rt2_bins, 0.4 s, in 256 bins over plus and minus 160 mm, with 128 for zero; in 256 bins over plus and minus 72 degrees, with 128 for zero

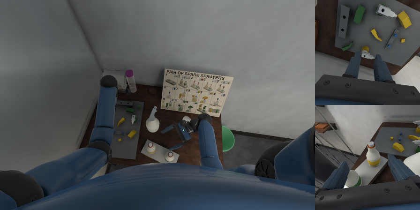R 311 -83 169, -26 86 -43, 96 28 -1, 94. L 540 208 196, 1 14 -99, -100 3 0, 34. Base. Camera 95 -6 990, 47 -5 -88, -10 -100 0

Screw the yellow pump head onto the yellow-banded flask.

0 128 128 128 128 128 128 1 136 165 108 121 127 193 164 128 128 128
